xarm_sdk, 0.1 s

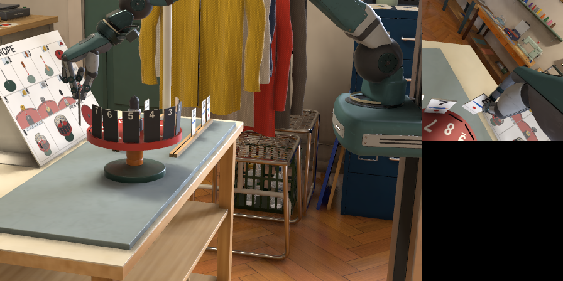R 739 194 195, 7 4 -100, 97 22 8, 0, tips 15 39 125, 17 52 126, 7 44 68. Camera 363 1689 541, 5 -96 -28, -100 -6 2
arm.set_servo_cartesian([739.2, 194.1, 195.3, 175.6, -1.4, 103.0])
arm.set_gripper_position(0)
arm.move_thumb(15.4, 38.7, 124.8)
arm.move_index(16.8, 52.1, 125.8)
arm.move_middle(6.5, 43.8, 68.2)

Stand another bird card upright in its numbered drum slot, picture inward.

arm.set_servo_cartesian([720.0, 200.0, 190.4, 175.1, -1.8, 103.2])
arm.move_thumb(15.5, 42.9, 123.0)
arm.move_index(17.0, 48.3, 124.0)
arm.move_middle(6.5, 43.8, 68.9)
